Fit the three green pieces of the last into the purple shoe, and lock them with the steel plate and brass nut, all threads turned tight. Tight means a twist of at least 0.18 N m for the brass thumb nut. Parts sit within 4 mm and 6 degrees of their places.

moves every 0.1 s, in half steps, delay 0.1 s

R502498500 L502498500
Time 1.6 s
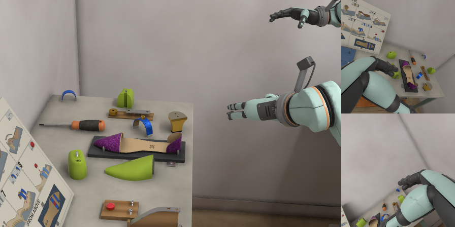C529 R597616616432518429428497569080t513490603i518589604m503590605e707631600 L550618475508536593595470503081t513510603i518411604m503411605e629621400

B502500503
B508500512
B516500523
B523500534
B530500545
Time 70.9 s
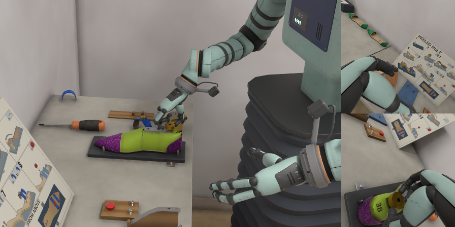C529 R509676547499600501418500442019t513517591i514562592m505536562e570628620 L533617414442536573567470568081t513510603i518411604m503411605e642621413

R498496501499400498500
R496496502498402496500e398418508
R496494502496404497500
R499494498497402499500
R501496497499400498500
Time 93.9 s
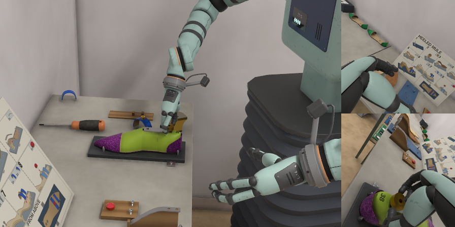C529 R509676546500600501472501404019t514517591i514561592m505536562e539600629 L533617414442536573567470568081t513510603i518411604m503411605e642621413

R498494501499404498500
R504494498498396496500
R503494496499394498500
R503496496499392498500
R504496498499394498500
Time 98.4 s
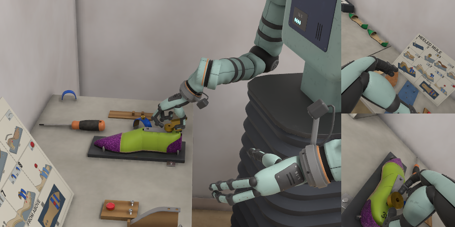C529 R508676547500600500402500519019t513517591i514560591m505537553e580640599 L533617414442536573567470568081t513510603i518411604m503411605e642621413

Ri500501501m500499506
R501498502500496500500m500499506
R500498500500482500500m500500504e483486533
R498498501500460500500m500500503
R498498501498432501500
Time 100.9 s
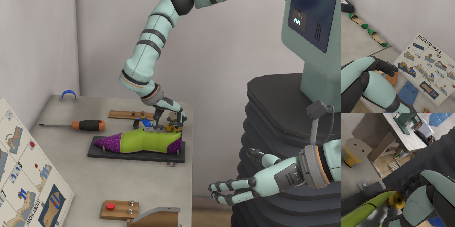C529 R509676547500600499596500528017t514518591i514561592m505536562e512596594 L533618414442536573567469568081t513510603i518411604m503411605e642621413

R503496501500482500500i501495500
Rt500500499i501497499
R501498502t500504498i501494497m500500498
R501498502500518500500t501509496i502490495m500500497
R500498500500544500500t501510496
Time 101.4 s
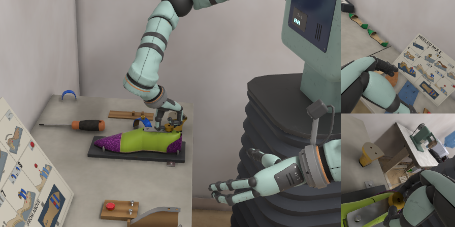C529 R509676547500600500588500547013t514520591i515556592m505536562e511596591 L533618414442536573567469568081t513510603i518411604m503411605e642621413

R500496500500568500500t501512496i502488495m500500497
R501496502500584500500m500500497
R499498503500592500500
R499498503500594500500m500500497
R500498500500596500500e532494567
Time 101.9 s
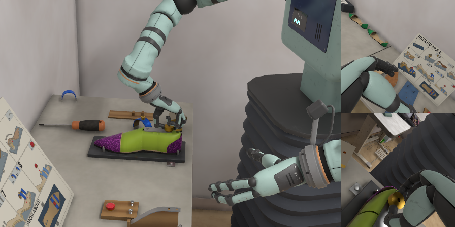C529 R509676546500600500599500483011t515522591i515556592m505536557e516597602 L533618414442536573567469568081t513510603i518411604m503411605e642621413

R498498501498596501500
R499498503498594501500m500501498
R499498503500594500500
R499496503500582500500
R501496502498562501500
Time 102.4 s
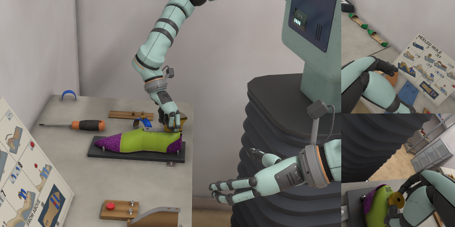C529 R508676547500600501547501412012t515522591i515556592m505537554e526595619 L533617414442536573567469568081t513510603i518411604m503411605e642622413

R502496499498536501500e511486517
R502496499498514501500
hold
R501498502
hold
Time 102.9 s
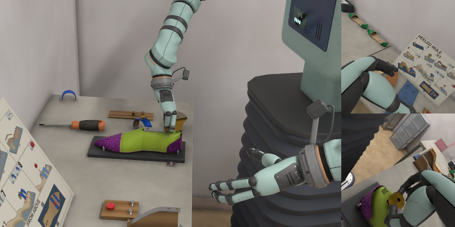C529 R508676546500600500518500402012t514522591i515556592m505537554e529593623 L533618414442536573567469568081t513510603i518411604m503411605e642621413

R499498503502514499500
R499498503502538499500
R501498502500558500500e525506523
R504498500500574500500
R503498501500584500500
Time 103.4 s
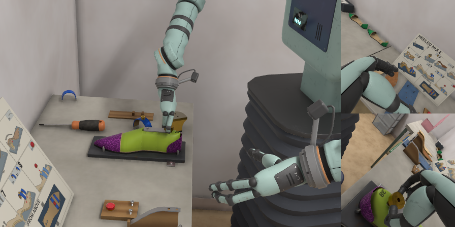C529 R508676547500600501485501401012t514522591i515556592m505537554e531593626 L533618414442536573567469568081t513510603i518411604m503411605e642621413

R501498502500588500500e600594516
R499498503501592502500
R499500503501594502500
R497498504501580502500
R498498505501558502500t506512495i501487493m500501499
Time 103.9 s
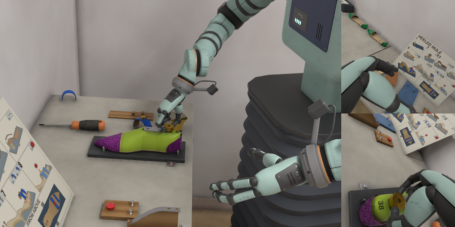C529 R508676546501600500416501445012t510522591i515556592m505537554e555616627 L533617414442536573567470568081t513510603i518411604m503411605e642621413

R498500505501536502500
hold
hold
Rt509512495
hold
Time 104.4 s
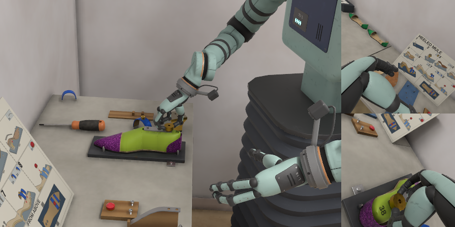C529 R508676546500600500407500464013t509521591i514556592m505538553e563625622 L533618413442536573567469568081t513510603i518411604m503411605e642621413

R497498506500510500500
R498500505500524500500
R498500505502534499500
R498500505502538499500
R498500505500530500500t508513494i502488494
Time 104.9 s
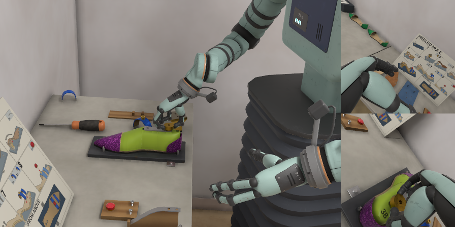C529 R508676547500600500402500481014t511520591i514556592m505538553e567629618 L533618414442536573567469568081t513510603i518411604m503411605e642621413

hold
hold
R503498505
hold
R502500504501484497500e481482521
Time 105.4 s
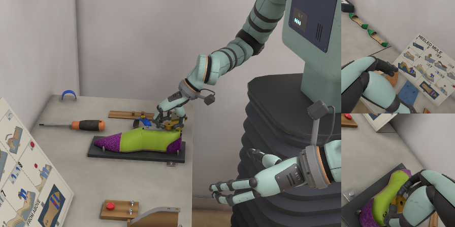C529 R508676547499600500400499490012t515522591i515555591m505538553e570632614 L533618414442536573567469568081t513510603i518411604m503411605e642621413

R501500502502454499500
R499498503500436500500
R500498504499434498500t500511496i502490496
R500498504499450498500t499505499i501495498
R499498503499474498500t498498500i500501500
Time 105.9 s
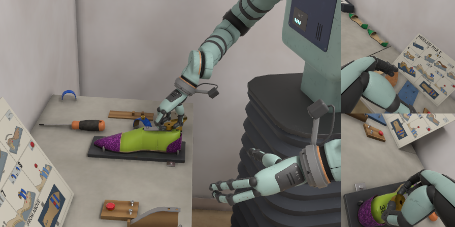C529 R508676547499600500415499447009t520524590i515554591m505538553e560621625 L533617414442536573567470568081t513510603i518411604m503411605e642621413

Rt498497500i500502500
Rt497496500i499503500
R499488503t498497500i500503500
R501468502t498497501i499503500
R502452504t497491501i499509500m500499504
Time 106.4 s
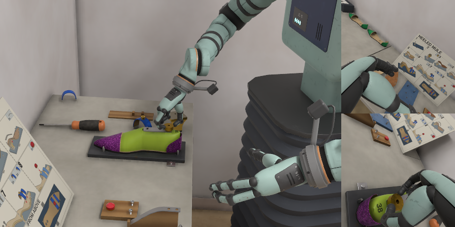C529 R508674547499600500419499442015t518520590i514557591m505538553e557617627 L533617414442536573567470568081t513510603i518411604m503411605e642621413

R500444509499496503500t495490501i499511500m500500505
R501442524496488509500t495493500i499509500m500500505
R504442543491476514500m500500505
R506444560490468519500t499499500m500499504
R504448570490464525500m500499504
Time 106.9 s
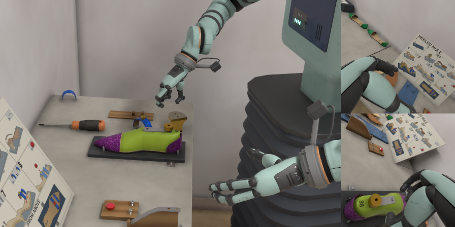C529 R508659554492600495427491432030t513510591i513568591m505538559e557604636 L533618414442536573567469568081t513510603i518411604m503411605e642621413

R505456563492466524500
R505468545495474516500
R504482525498484510500
R500492509
hold
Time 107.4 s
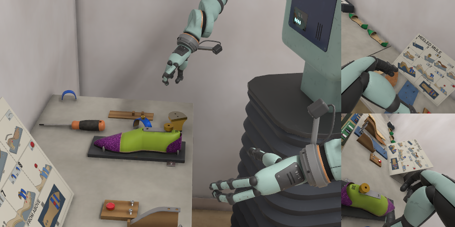C529 R509650566478597487448477418030t513510591i513568591m505537562e562579647 L533617414442536573567470568081t513510603i518411604m503411605e642621413

hold
hold
R501498502
hold
hold
hold
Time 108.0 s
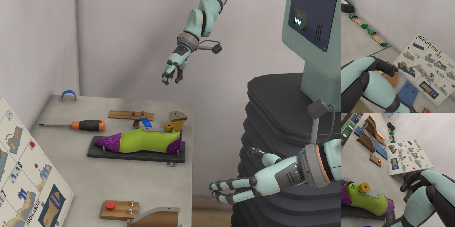C529 R509650566478597487448477418030t513510591i513568591m505537562e563579647 L533617414442536573567470568081t513510603i518411604m503411605e642621413

hold
hold
hold
hold
hold
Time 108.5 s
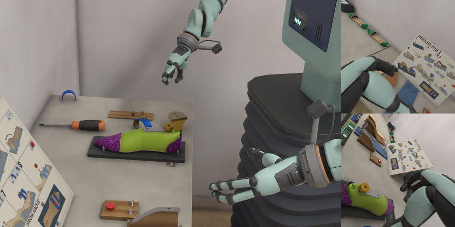C529 R509650566478597487448477418030t513510591i513568591m505537562e563579647 L533617414442536573567470568081t513510603i518411604m503411605e642621413

hold
hold
hold
hold
hold
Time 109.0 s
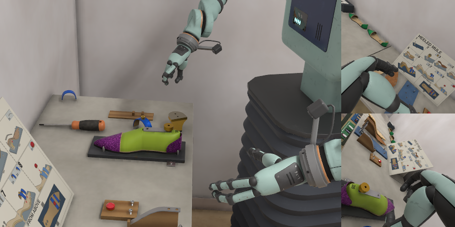C529 R509650566478597487448477418030t513510591i513568591m505537562e563579647 L533617414442536573567470568081t513510603i518411604m503411605e642621413

done
